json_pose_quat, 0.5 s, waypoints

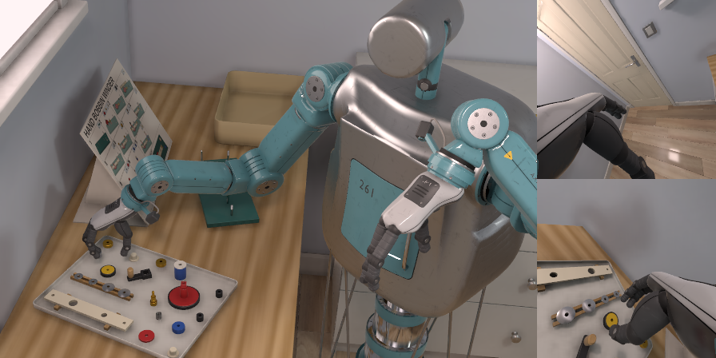R 485 -466 78, 0 0 -100, 80 -60 0, 44, tips 16 18 124, 24 77 125, 6 76 125. L 426 267 504, 0 0 -100, -100 0 0, 96, tips 15 12 123, 21 -106 124, 4 -106 125. Base. Camera 1133 766 1188, -56 -62 -55, -76 65 5
{"right": {"position": [0.485, -0.466, 0.078], "rotation": [0.002, -0.895, -0.446, -0.001], "gripper": 0.044, "thumb": [0.016, 0.018, 0.124], "index": [0.024, 0.077, 0.125], "middle": [0.006, 0.076, 0.125]}, "left": {"position": [0.426, 0.267, 0.504], "rotation": [0.001, 0.707, -0.707, 0.000], "gripper": 0.096, "thumb": [0.015, 0.012, 0.123], "index": [0.021, -0.106, 0.124], "middle": [0.004, -0.106, 0.125]}, "base": [0.000, 0.000, 0.000]}

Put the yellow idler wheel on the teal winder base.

{"right": {"position": [0.484, -0.491, 0.043], "rotation": [-0.001, -0.906, -0.424, 0.000], "gripper": 0.046, "thumb": [0.016, 0.016, 0.124], "index": [0.024, 0.077, 0.126], "middle": [0.006, 0.078, 0.125]}}
